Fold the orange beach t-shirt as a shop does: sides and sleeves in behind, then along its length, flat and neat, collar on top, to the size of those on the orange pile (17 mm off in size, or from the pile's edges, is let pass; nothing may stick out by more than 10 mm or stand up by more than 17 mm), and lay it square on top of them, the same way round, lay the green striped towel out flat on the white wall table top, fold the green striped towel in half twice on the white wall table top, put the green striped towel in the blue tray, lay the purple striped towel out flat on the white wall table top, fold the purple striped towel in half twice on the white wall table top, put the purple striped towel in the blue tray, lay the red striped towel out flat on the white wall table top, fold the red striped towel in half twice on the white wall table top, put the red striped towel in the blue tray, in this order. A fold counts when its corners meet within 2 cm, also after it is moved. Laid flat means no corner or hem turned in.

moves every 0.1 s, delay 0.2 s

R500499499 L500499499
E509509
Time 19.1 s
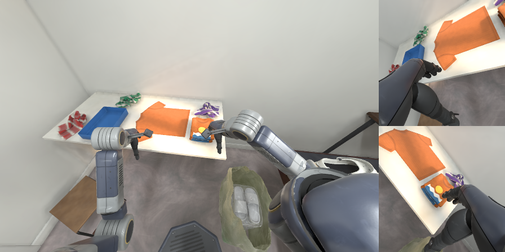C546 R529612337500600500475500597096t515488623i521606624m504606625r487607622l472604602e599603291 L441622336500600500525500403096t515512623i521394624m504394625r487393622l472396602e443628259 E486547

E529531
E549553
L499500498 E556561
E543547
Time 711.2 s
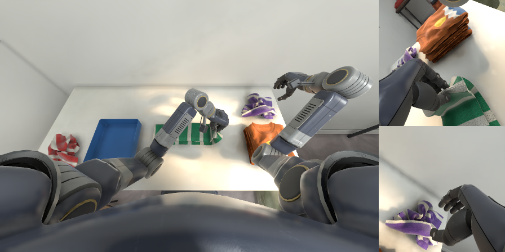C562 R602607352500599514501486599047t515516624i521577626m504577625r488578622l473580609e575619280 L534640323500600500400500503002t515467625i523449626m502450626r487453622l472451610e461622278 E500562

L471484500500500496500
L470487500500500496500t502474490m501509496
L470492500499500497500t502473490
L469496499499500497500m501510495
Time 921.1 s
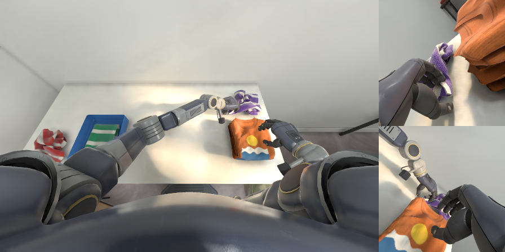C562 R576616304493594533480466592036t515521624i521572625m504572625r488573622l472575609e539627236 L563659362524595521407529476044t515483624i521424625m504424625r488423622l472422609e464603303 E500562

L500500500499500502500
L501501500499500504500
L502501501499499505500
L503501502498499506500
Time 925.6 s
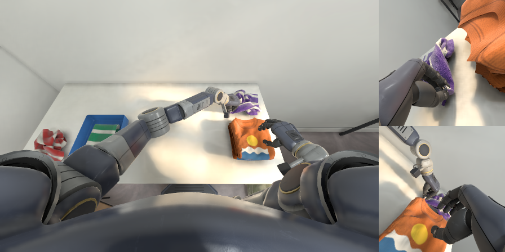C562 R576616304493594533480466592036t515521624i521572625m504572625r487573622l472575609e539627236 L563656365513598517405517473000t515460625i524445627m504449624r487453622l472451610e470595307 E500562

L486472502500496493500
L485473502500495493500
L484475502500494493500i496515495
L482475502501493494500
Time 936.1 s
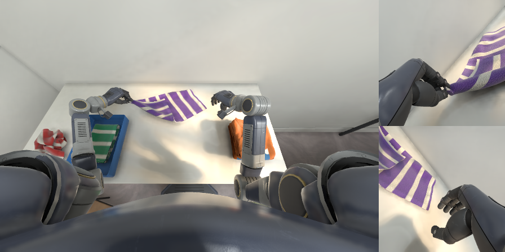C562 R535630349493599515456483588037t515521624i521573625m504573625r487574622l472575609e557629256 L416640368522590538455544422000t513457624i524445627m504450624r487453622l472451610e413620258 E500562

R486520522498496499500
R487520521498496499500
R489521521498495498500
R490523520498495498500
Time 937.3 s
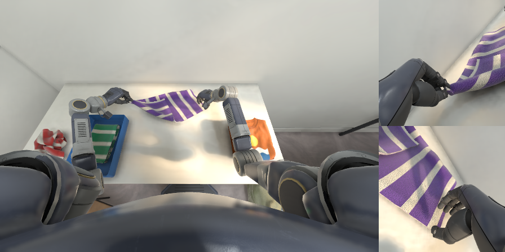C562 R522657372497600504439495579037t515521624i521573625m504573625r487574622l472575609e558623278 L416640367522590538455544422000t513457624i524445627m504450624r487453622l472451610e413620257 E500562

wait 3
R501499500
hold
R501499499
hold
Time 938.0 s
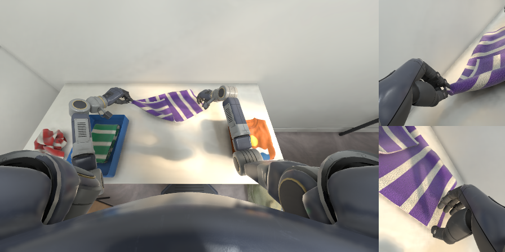C562 R522657373497600504439495579037t515521624i521573625m504573625r487574622l472575609e558623278 L416640368522590538455544422000t513457624i524445627m504450624r487453622l472451610e413620258 E500562

hold
R501501499
R501503499
R501505499
R501506498
R501507498
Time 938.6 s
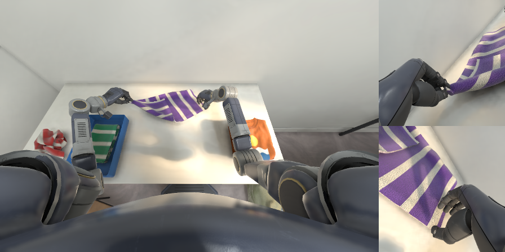C562 R522657373497600504439495579037t515521624i521573625m504573625r487574622l472575609e558623278 L416640368522590538455544422000t513457624i524445627m504450624r487453622l472451610e413620258 E500562

R501507498
R501505499
R501503499
hold
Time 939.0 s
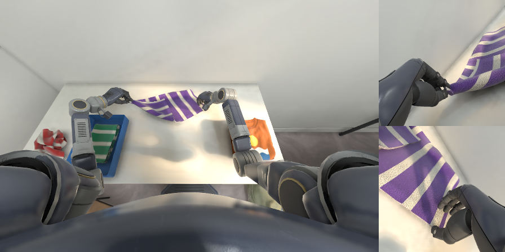C562 R522660372497600504439495579037t515521624i521573625m504573625r487574622l472575609e558624277 L416640368522590538455544422000t513457624i524445627m504450624r487453622l472451610e413620258 E500562

hold
hold
R500500500t500505500i500496500m500495500r500495500l500495500
R499500501
R499500501i500496500m500495500r500495500l500495500
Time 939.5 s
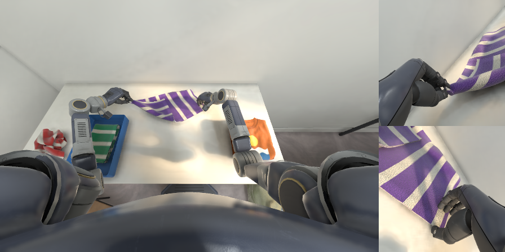C562 R522661372497600504439495579037t515521624i521573625m504573625r487574622l472575609e558624277 L416640368522590538455544422000t513457624i524445627m504450624r487453622l472451610e413620258 E500562

R499500501t500504500i500496500m500495500r500495500l500495500
R499500501t500504500i500496500m500495500r500495500l500495500
R499500501t500504500i500496500m500495500r500495500l501494500
R499500501t500504500i500496500m500495500r500495500l501494500
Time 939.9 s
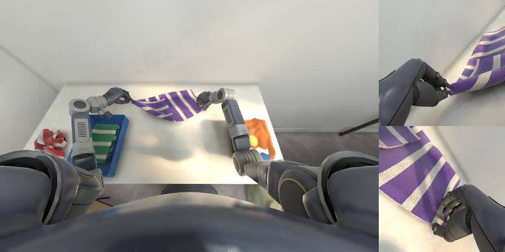C562 R521661373497600504439495579025t515527624i521567625m504566625r487566622l472567609e558623278 L416640368522590538455544422000t513457624i524445627m504450624r487453622l472451610e413620258 E500562

R499500501t500504500i500496500m500495500r500495500l500495500
R499500502t500504500i500495500m500495500r500495500l500495500
R499500502t500504500i500495500m500495500r500495500l500495500
R499500501t500504500i500495500m500495500r500495500l500495500
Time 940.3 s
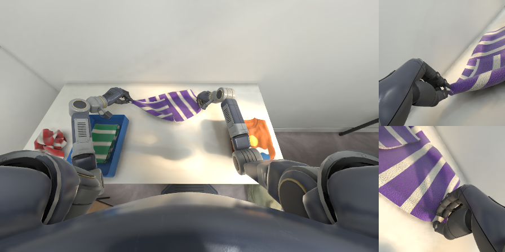C562 R521661374497600504439495579015t515532624i521562625m504561625r487560622l473560609e557623279 L416640368522590538455544422000t513457624i524445627m504450624r487453622l472451610e413620258 E500562

R499500501t500505500i500495500m500495500r500495500l500495500
Rt500505500i500495500m500494500r500494500l500495500
Rt500506500i500495500m500494500r500494500l500495500
Rt500508499i500494499m500494499r500494500l500496500
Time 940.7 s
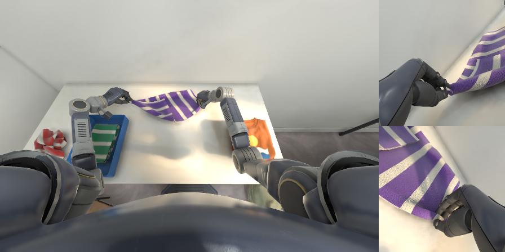C562 R520661375497600504438495579006t515535625i521556626m504555626r487554622l472554609e557622280 L416640368522590538455544422000t513457624i524445627m504450624r487453622l472451610e413620258 E500562

Rt500504499i500493499m500493499
hold
Rt500514496i499494498m501496498
Rt501522494i499492497m501495497
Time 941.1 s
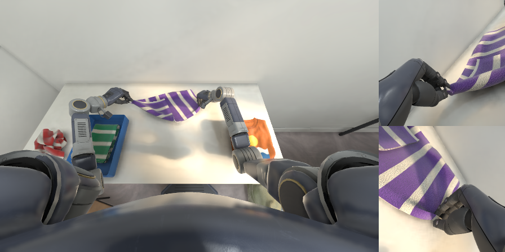C562 R520661376497600504438495579003t515534626i522553626m503551627r487547622l472549609e557622280 L416640368522590538455544422000t513457624i524445627m504450624r487453622l472451610e413620258 E500562

Rt502527491i499489495m501494496
hold
hold
R501499499
R501496499501500501500
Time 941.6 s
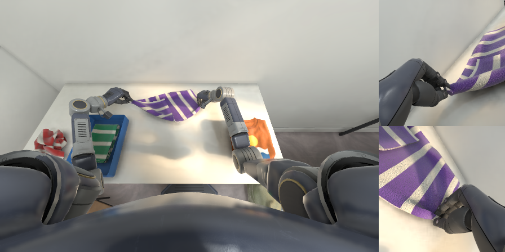C562 R520661375497600504438495579000t516537626i522553626m504552626r487547622l472549609e557622280 L416640368522590538455544422000t513457624i524445627m504450624r487453622l472451610e413620258 E500562

R501492499502500501500
R501489499503500502500
R501487498503500502500
R501488498502500502500
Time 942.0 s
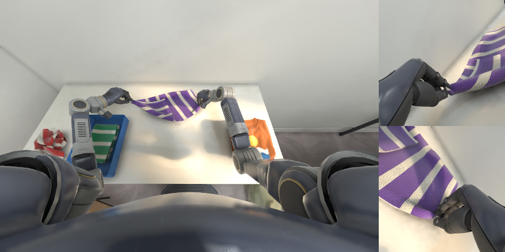C562 R520659375496600506438493579000t516537626i523553626m504552627r487547622l472549609e557622279 L416640367522590538455544422000t513457624i524445627m504450624r487453622l472451610e413620258 E500562

R501490499502500502500
R501493500
hold
hold
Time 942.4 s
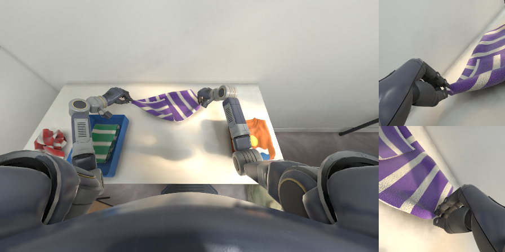C562 R520654375493599509439488578000t516538626i523553626m504552627r487547622l472549609e557623278 L416640368522590538455544422000t513457624i524445627m504450624r487453622l472451610e413620258 E500562

hold
R502495498501500501500 L501494499
R503491498502501501500 L501488499501499500500
R504487498503501502500 L501482498
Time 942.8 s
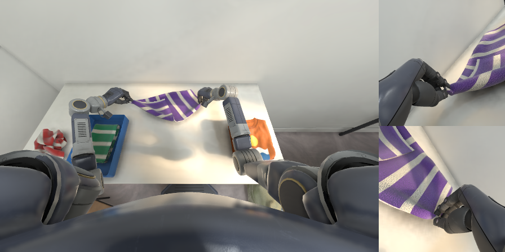C562 R520654375493599509439488578000t516538626i523553626m504552627r487547622l472549609e558623278 L416639367522590538455544422000t513457624i524445627m504450624r487453622l472451610e413620258 E500562

R505484498504501503500 L502479497500499500500e492496500
R507481497504501503500 L502475497500498500500
R507478496504501503500 L502473497
R507477495504502503500 L503473497500499500500
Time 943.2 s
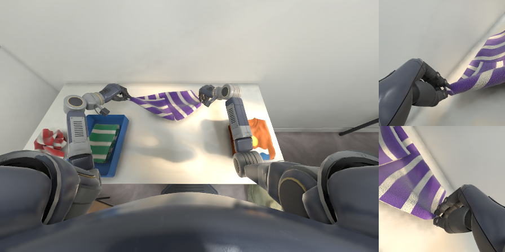C562 R521648375490598514441482578000t517538626i523553626m504551626r487547622l472549609e558624276 L417632367522590538456544422000t513457624i524445627m504450624r487453622l472451610e411619257 E500562

R508477494504502503500 L504474496500499500500
R508477493504502503500 L505474495500498500500
R507476491504502504500 L505475493501498500500
R507475489504502504500 L505476492
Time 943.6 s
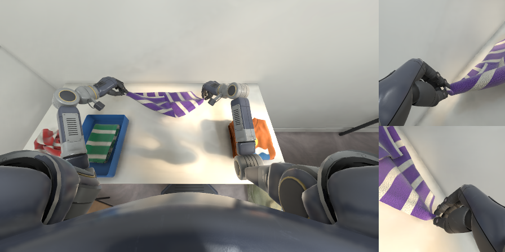C562 R524638373486597521444475579000t517538626i523554626m504551626r487547622l472549609e558625274 L418620366521590539458544421000t513457624i524445627m504450624r487453622l472451610e409617258 E500562

R508475487505503503500 L505476491501499499500
R507475485505503502500 L506477489502499499500e495497497
R507477484504502503500 L506479489502499499500
R507478484503502503500 L506480488501499499500
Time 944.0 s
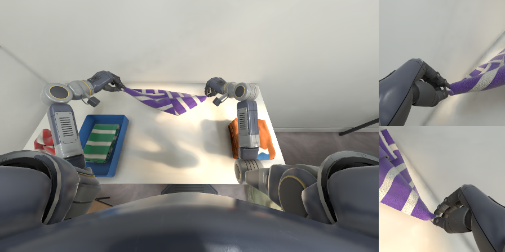C562 R527627369482594528448466579000t517539626i523554626m504551626r487547622l472549609e558626270 L420610363521589541460545420000t513457624i524445627m504450624r487453622l472451610e407616258 E500562

R507480483503503502500 L505481487501499499500
R507480482504503502500 L505482486502498500500
R507482480504503502500 L505483484
R506484480503503502500 L504485483501499499500
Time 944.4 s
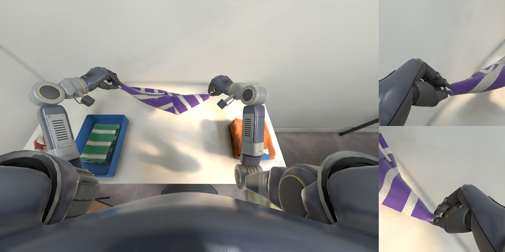C562 R530617362480592534453460579000t517539626i523554626m504551626r487547622l472549609e558627265 L422601358521588543462548421000t513457624i524445627m504450624r487453622l472451610e406616256 E500562

R505486482502503502500 L503487485501499499500
R504490485502502501500 L503491488501499499500
R503493489 L503494491
R502496494 L502496495
